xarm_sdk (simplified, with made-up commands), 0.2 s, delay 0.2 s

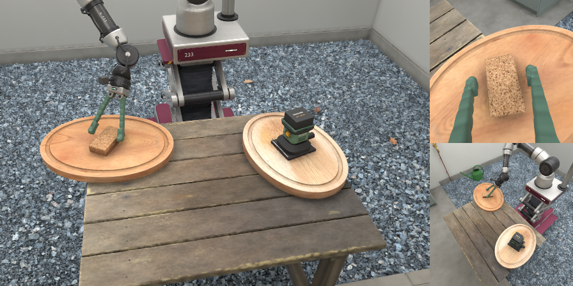R 423 -382 69, 56 -40 -73, -58 -82 0, 90. Camera 1441 -302 856, -74 21 -65, 25 97 2
arm.set_servo_cartesian([423.3, -381.7, 69.3, 179.9, -43.2, -35.1])
arm.set_gripper_position(797)

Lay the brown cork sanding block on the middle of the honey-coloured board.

arm.set_servo_cartesian([386.9, -355.3, 131.0, 179.9, -43.3, -35.1])
